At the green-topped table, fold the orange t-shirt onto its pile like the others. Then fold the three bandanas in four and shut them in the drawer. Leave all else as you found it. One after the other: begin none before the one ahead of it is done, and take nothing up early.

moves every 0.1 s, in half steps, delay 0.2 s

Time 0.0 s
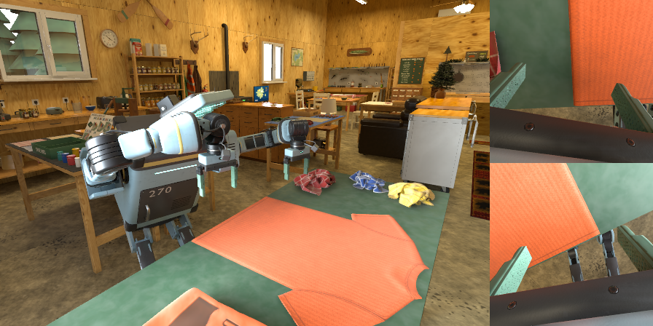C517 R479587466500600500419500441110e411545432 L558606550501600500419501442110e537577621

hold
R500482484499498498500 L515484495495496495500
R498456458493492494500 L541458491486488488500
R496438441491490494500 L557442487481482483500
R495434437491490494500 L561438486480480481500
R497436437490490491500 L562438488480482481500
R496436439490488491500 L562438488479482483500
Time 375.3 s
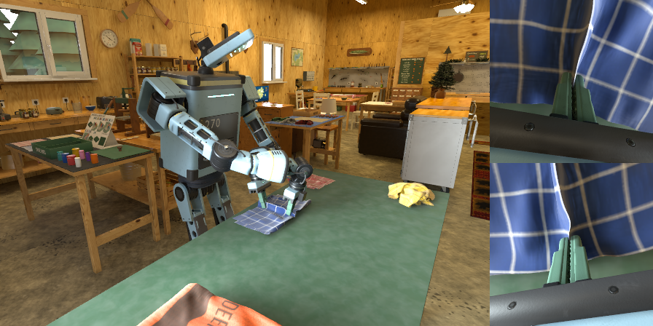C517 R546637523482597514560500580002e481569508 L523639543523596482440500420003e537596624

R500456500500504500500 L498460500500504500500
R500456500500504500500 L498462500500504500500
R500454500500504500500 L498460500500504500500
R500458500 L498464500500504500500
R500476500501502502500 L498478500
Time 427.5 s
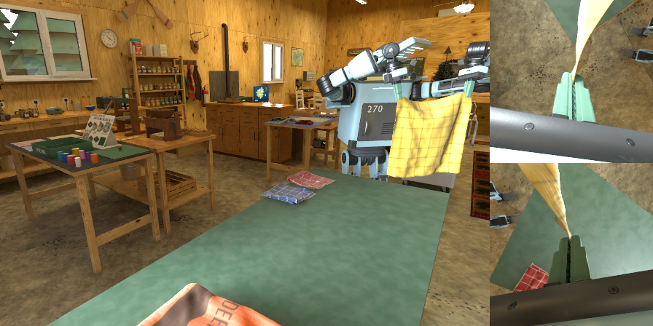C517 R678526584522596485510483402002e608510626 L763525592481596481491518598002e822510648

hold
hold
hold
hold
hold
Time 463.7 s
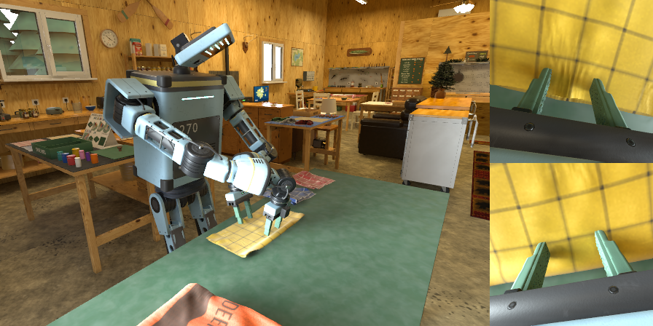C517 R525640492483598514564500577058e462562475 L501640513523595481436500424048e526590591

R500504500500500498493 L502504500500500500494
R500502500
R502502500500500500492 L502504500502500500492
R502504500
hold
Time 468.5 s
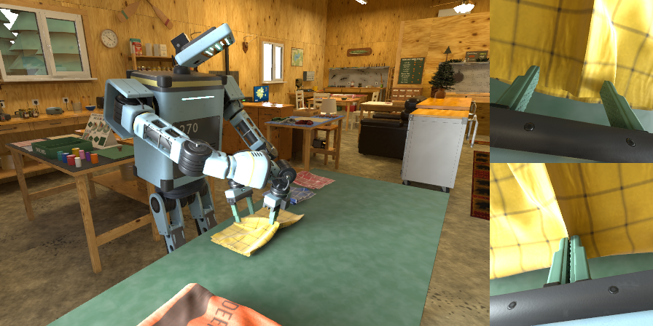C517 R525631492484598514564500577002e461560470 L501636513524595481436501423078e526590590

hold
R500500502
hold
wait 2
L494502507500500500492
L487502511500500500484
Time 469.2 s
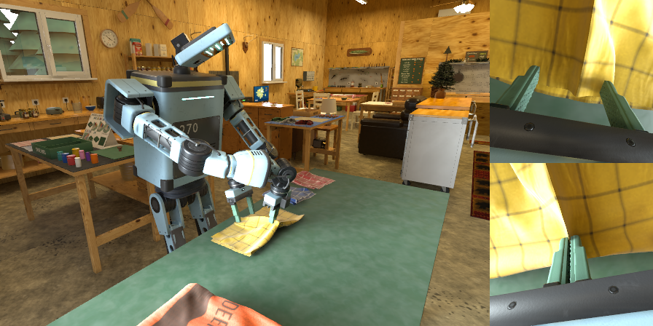C517 R525630492484598514564500577002e461559470 L501636513524595481436501423078e526590590

L487504511
L489508510
L494512507
L498512501
L500508500
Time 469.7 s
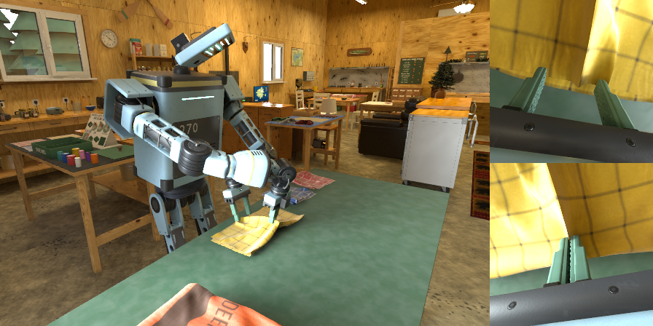C517 R525630492484598514564500577002e461559470 L499638516524595481436501423062e525591592

hold
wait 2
L500504500
L500506500
L500506500
L500506500
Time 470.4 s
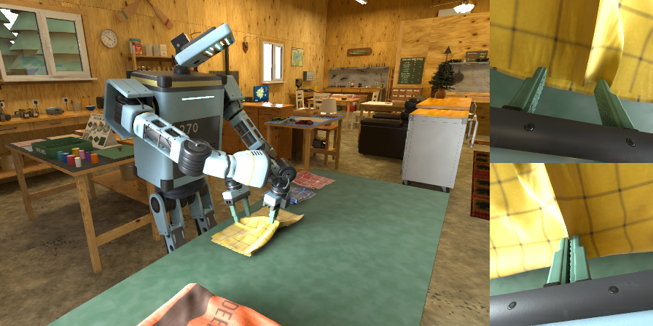C517 R525630492484598514564500577002e461559470 L499639516524595481436501423062e525591592

L500506500
L500508500
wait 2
L500506500
L500506500500500500490
L500506500500500500490
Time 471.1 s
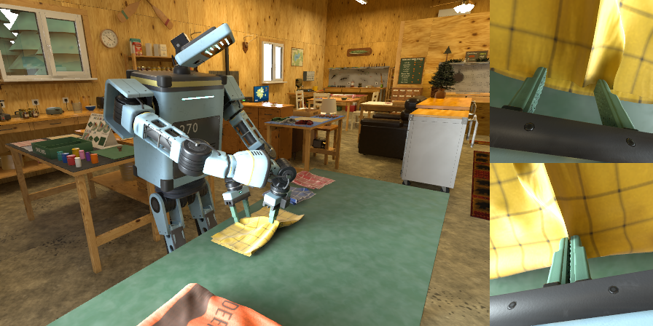C517 R525630492484598514564500577002e461559470 L499640515524595481436500423062e524591592

hold
L500506502502500500503
L500506502502500500495
hold
hold
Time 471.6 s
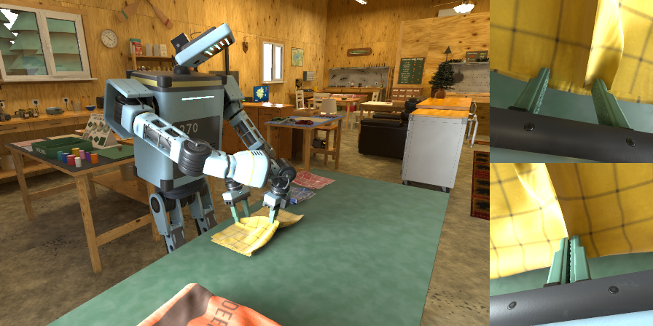C517 R525630492484598514564500577002e461559470 L499640515524595481436500423055e524592592

hold
L501506502500500500492
hold
hold
hold
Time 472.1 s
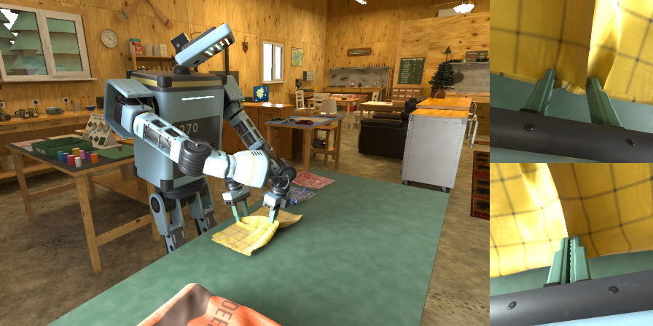C517 R525630492484598514564500577002e461559470 L499640515523595481436500423039e524592592

L500506500502500500494
hold
L500506502500500500492
hold
hold
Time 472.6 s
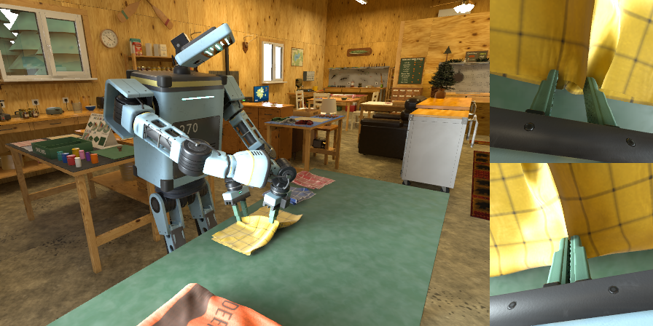C517 R525630492484598514564500577002e461559470 L499640515524595481436500423026e524592592

hold
L501506502502500500494
hold
L500506500502500500492
hold
L500506502500500500495
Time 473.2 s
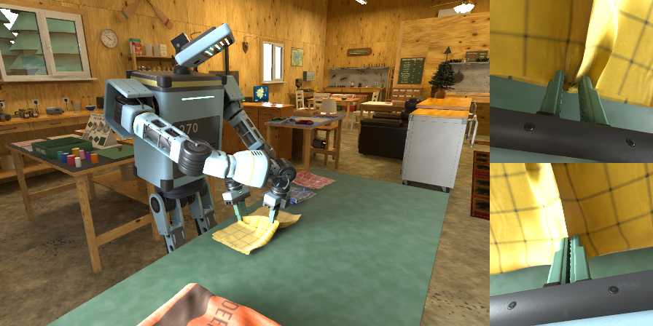C517 R525630492484598514564500577002e461559470 L499640515524595481436500423020e524592592

hold
L500506500500500500495
hold
hold
hold
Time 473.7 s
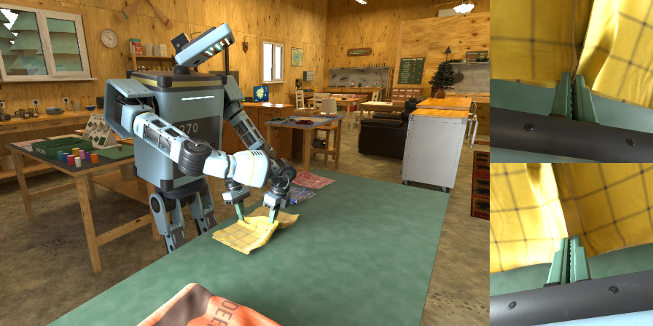C517 R525630492484598514564500577002e461559470 L499640515524595481436500423003e524592592

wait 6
R500486500500502500500 L500484500501502502500
R500474500500504500500 L500462500501504502500
R500468500501504502500 L502448499501504502500
R500468502501504502500 L500448500501504502500
R500462500 L500448500
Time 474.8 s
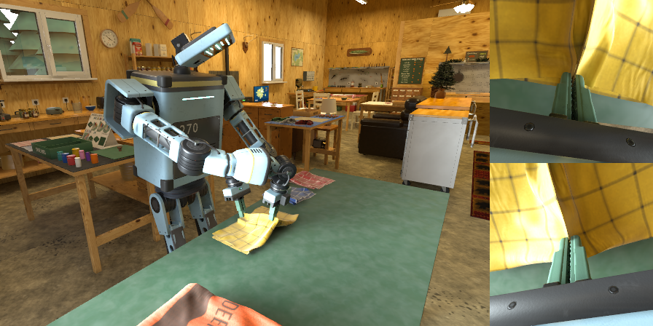C517 R525626492483597515566500575002e460558468 L499633515522596481434500425003e526590591

R498458500 L500450500500502500500
R498456500 L500448500e512484484
R500456500 L500448500e513482480
R500456500 L500450500e518474478
R500460500 L500454500e524468477
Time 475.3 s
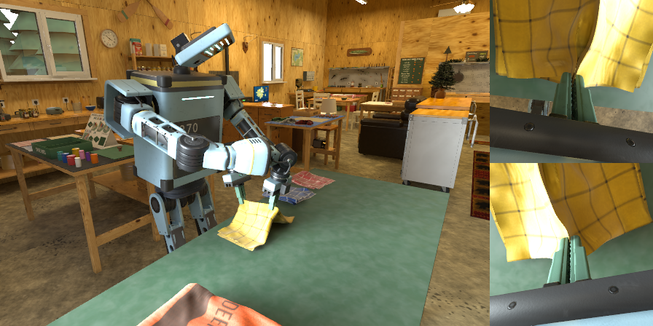C517 R525615492484597515567500575002e460554465 L499620515521596481433500426003e528587588

R500474500 L500470500e518478484
hold
R500500500
hold
hold
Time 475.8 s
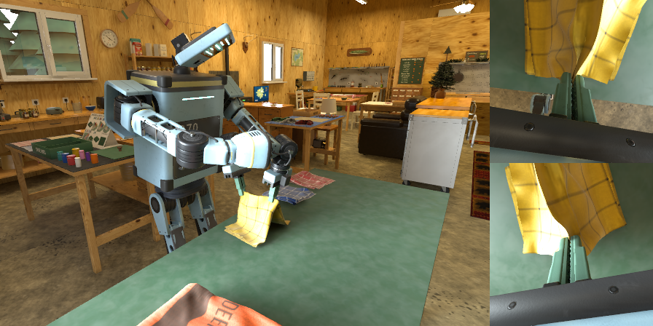C517 R525609492483597515567500575002e460551463 L499612516521596481433500426003e532582584

L500500500
R500502500
R500502500
hold
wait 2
R502476500500502500500 L502476499e519474488
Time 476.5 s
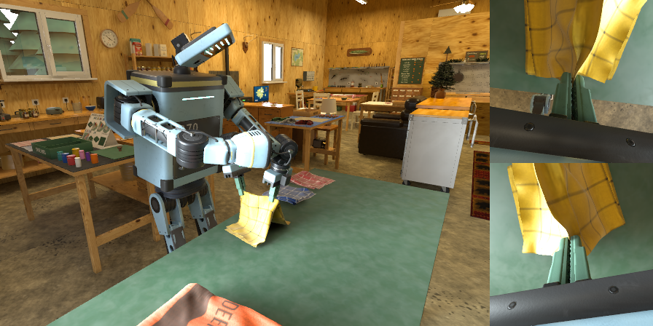C517 R525608492483597515567500575002e460550463 L499612515521596481433500426003e532582584

R502452499500504500500 L505450497500502500500e537446476
R503440497 L507438498500504500500e542432471
R501446496500504500500e502468490 L506442499500504500500e539430474
R502448492500508500500 L509446498500508500500e537432482
R503448488500514500500 L513450499500514500500e534434494
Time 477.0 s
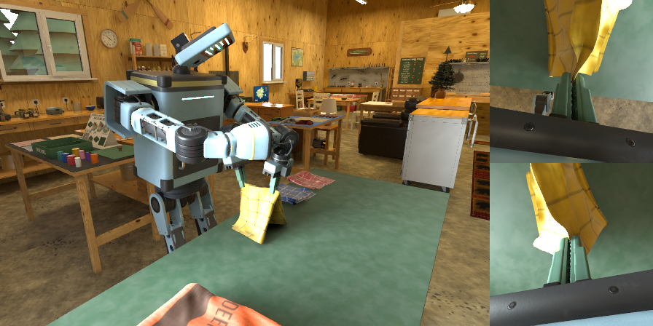C517 R525597491484597516569500573002e461545461 L500600515521596480432500427003e541569578

R501454486500516502500 L516454500500516500500e533438500
R501456486500516502500 L516456500500516500500e532436504
R499474487500518500500 L516472500500518500500e528442513
R497488487500522500500 L520488501500522500500e525452523
R495498486500524500500 L520498501500524500500e520472527
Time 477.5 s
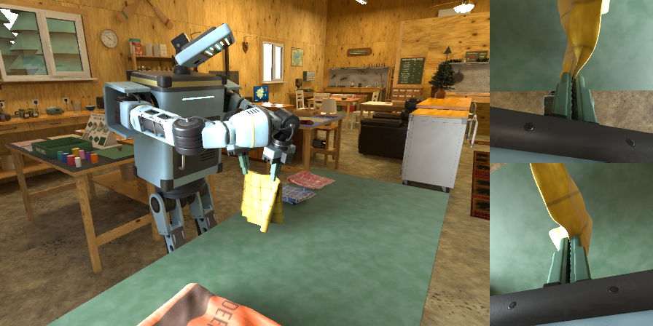C517 R526586488486597517577500563002e460539459 L504588515519596477423500436003e548554577

R497500487500522500500 L520500501500522500500e514486526
R497498487500522500500 L520498501500522500500
R497498487500524500500 L520498501500524500500
R497500487500524500500 L520498501500524500500
R497498487500522500500 L521498499500522500500
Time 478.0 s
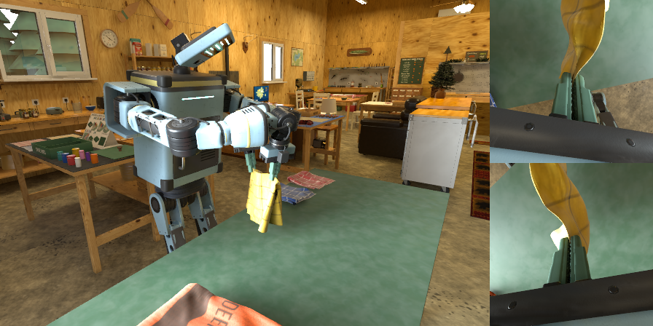C517 R525585485490597520589500545002e457539455 L509588515514596474411500454003e553547584

R497500487500522498500 L521500497500522498500
R498500489499522496500 L524500493499522498500
R498500491499522496500 L525500492497522495500e504504519
R498500491499522496500 L527498492497524495500e502504517
R498500489499524496500 L527500492499524496500
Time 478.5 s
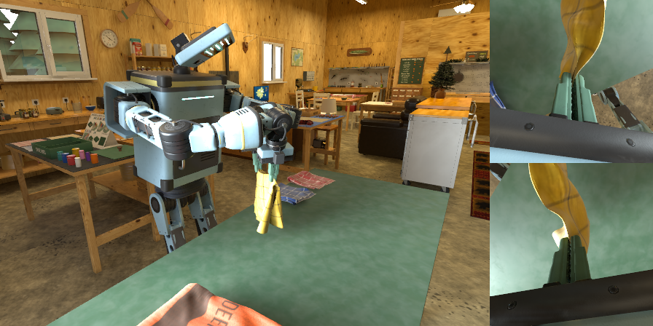C517 R524584481497598521597498523002e452541451 L516587514509595471403502477003e555545592

R498500489499524496500 L527500492499522496500
R498500489499522496500 L525500492499522496500
R498500489499522496500 L525500492497522495500
R498500489497522495500 L527500492497522495500
R498500489497522495500 L527500492497524495500
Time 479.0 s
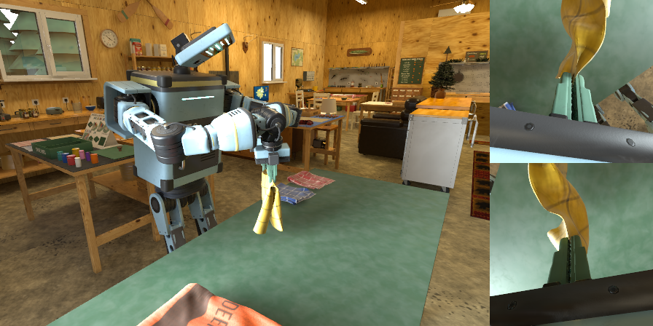C517 R523584478506598519600494501002e447542447 L523587511506594468400506498003e557544596

R498500489499522496500 L525498492499524496500
R498500489499524496500 L527500490499522496500
R505500489499524494500e486498490 L533500483498522493500
R511500488500524492500 L536500478500524492500
R512500486500524490500 L539500474500526490500
